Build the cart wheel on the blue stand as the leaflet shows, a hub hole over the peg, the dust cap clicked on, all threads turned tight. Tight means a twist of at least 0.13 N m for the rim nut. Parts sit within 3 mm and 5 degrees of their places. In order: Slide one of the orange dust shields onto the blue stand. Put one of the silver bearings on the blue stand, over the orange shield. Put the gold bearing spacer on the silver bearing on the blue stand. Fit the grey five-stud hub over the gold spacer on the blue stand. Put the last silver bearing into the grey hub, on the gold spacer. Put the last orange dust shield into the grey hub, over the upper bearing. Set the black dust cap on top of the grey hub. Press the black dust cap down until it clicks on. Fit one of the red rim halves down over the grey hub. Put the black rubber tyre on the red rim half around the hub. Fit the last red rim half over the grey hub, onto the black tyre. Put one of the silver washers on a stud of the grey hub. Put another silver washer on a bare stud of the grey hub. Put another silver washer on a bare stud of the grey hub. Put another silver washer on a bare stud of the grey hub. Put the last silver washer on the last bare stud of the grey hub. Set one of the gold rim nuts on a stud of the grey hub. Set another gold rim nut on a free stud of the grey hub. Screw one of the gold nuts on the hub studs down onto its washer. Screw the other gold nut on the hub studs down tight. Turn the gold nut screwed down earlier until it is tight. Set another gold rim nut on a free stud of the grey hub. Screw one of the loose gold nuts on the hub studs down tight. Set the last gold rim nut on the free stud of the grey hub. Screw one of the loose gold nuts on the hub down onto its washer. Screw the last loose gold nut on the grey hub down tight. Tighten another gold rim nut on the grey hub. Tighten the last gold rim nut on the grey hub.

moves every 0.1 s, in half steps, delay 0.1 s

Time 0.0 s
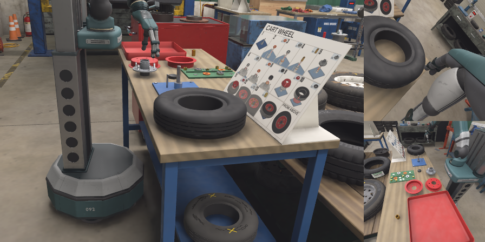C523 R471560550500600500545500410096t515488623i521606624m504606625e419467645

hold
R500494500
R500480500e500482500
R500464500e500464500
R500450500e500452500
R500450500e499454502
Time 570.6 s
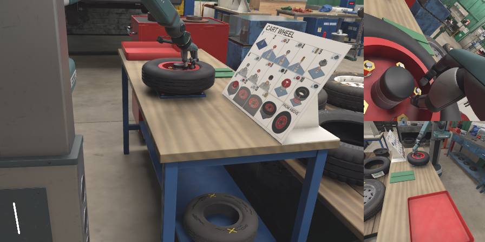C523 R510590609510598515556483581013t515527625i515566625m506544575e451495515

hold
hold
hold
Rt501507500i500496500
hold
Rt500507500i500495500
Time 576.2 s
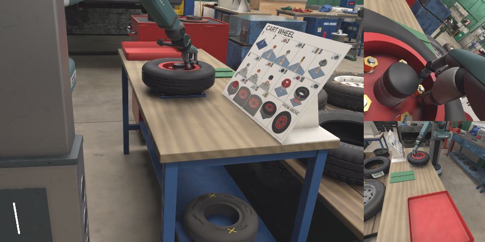C523 R510591609510598515556483581000t505537625i526556625m507544570e451496515

Ri495490496
hold
Rt513512497
Rt513512496i496489495
Rt513513496
Rt514514496i496488495
Rt514514495
hold
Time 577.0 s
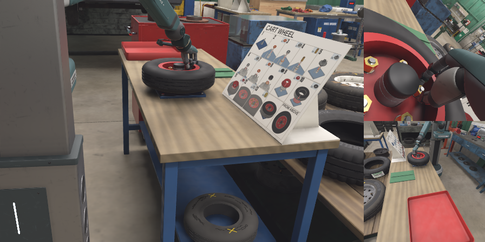C523 R510591609510598514555483581000t506536624i521557625m507544570e451496515

Rt511516495
Rt508509498i499494497
Rt506498500i500504500
Rt505494501i501508501
Rt506494501i500507501
Rt505496500i498505500
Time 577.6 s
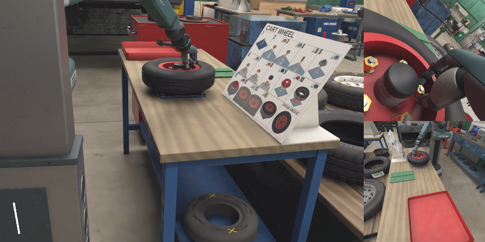C523 R510591609510598515555482581009t510530624i520564626m507544570e451495515

Rt505498500i496502500
Rt505499500i495501500
Rt499500500i500499500
Rt501500500i499499500m500499503
Ri499499500m499500502
Rt502499500i498501500m499499504
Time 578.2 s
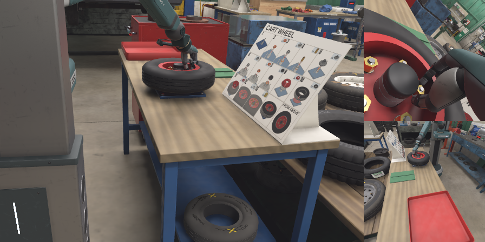C523 R510591609510598515556483581011t514528624i516565626m507544572e451496515

R500484500m500500502
R500464500m500500502
R500444500
R500434500
R500440500496500502500
